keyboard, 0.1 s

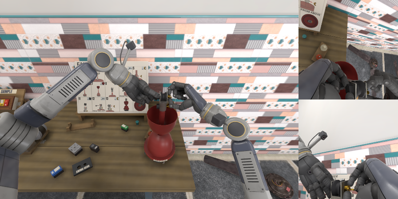R 66 291 415, -87 36 33, -3 -72 69, 2, tips 17 34 106, 18 60 108, 6 43 74, -10 40 66, -22 40 59. L 38 293 404, 84 38 -38, -1 -70 -71, 5, tips 18 -32 106, 18 -60 108, 6 -45 62, -10 -43 56, -22 -42 51. Base. Head 0 36. Camera 1380, 0 59 81, 100 0 0

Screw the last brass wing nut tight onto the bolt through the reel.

R> a1 k1 x1 thumb 0 -4 1 index -1 2 0 L> f2 w1 i9 x5
